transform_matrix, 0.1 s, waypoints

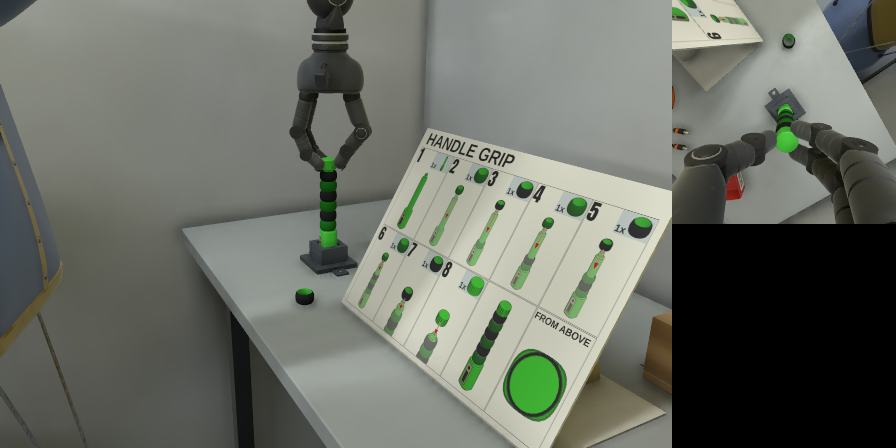R 592 271 197, 0 0 -100, -95 31 0, 13, tips 0 -19 175, 15 16 177, -15 17 178. Camera 521 -776 431, 7 94 -32, 100 -8 0
matrix: -0.309 -0.951 -0.004 0.592 -0.951 0.309 0.004 0.271 -0.003 0.005 -1.000 0.197; gripper: 0.013; thumb: 0.000 -0.019 0.175; index: 0.015 0.016 0.177; middle: -0.015 0.017 0.178

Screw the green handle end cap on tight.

matrix: -0.682 -0.731 -0.005 0.592 -0.731 0.682 -0.003 0.270 0.005 0.002 -1.000 0.198; gripper: 0.000; thumb: 0.000 0.004 0.165; index: 0.015 -0.001 0.170; middle: -0.015 -0.003 0.170
